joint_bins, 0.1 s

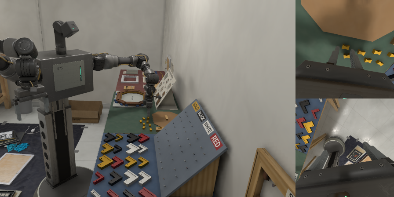R joints 147 45 -132 113 -78 34 147, 450 -374 1172, 0 0 -100, 0 -100 0, 110. L joints 76 80 -99 111 -70 -10 -16, 353 525 847, -1 0 -100, 70 -71 0, 33. Torso joints 756. Base. Camera 1445 -760 1643, -61 70 -37, 74 67 5

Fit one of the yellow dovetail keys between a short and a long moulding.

128 128 128 128 128 128 128 255 127 127 127 127 130 127 127 77 128 128 128 128
